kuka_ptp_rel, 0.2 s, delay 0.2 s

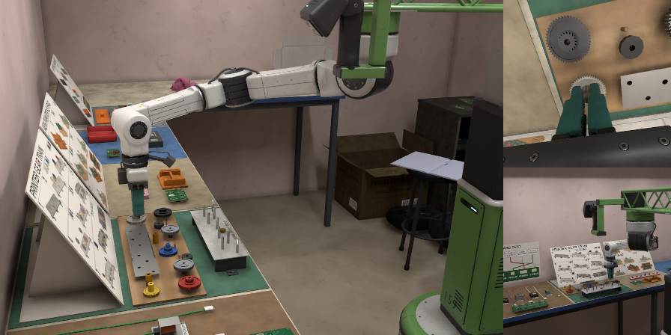R joints 45 78 -96 68 -98 80 -164, 895 -71 41, 0 0 -100, -15 99 0, 10. Torso joints 459. Base. Camera 806 1259 626, -15 -93 -34, -99 15 2

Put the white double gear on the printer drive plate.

PTP_REL {A1 0.47, A2 1.40, A3 1.87, A4 1.70, A5 0.48, A6 2.44, A7 0.81}
GRIP(0.3)
SET_torso({t1 -1.5})
